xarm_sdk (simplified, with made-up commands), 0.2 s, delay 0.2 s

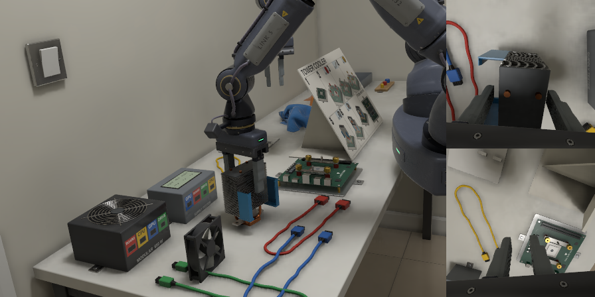R 476 -178 241, 0 0 -100, -99 -14 0, 24. L 513 198 93, 0 0 -100, 84 -54 0, 70. Base. Camera 320 1186 500, 22 -93 -31, -98 -20 -10
right.set_servo_cartesian([476.4, -177.6, 241.3, 179.9, 0.2, -82.1])
right.set_gripper_position(183)
left.set_servo_cartesian([513.3, 198.1, 93.1, -179.8, 0.1, 57.1])
left.set_gripper_position(541)
base.move(0.0, 0.0, 0.0)

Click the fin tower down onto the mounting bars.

right.set_servo_cartesian([476.2, -177.5, 241.4, 179.9, 0.1, -82.0])
left.set_servo_cartesian([512.9, 197.6, 69.9, -179.9, 0.0, 57.1])
left.set_gripper_position(232)
base.move(-0.1, 0.1, 0.0)
